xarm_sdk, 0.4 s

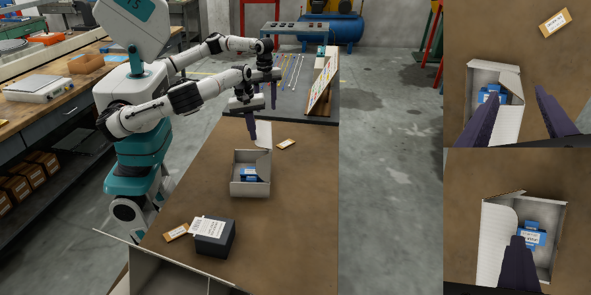R 503 -45 1053, 18 0 -98, -98 0 -18, 0. L 548 157 1078, 5 -11 -99, 95 32 1, 58. Base. Camera 544 -1125 1700, -13 83 -54, 99 12 -5
right.set_servo_cartesian([502.8, -44.9, 1052.9, -169.8, -0.1, -90.1])
right.set_gripper_position(0)
left.set_servo_cartesian([547.9, 156.9, 1078.2, 179.6, 7.1, 108.9])
left.set_gripper_position(383)
base.move(0.0, 0.0, 0.0)

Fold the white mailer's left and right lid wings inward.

right.set_servo_cartesian([512.1, -45.1, 1006.0, -170.0, -0.2, -90.3])
left.set_servo_cartesian([551.4, 162.5, 1083.0, 178.0, 9.7, 92.9])
base.move(0.0, -0.1, 0.0)
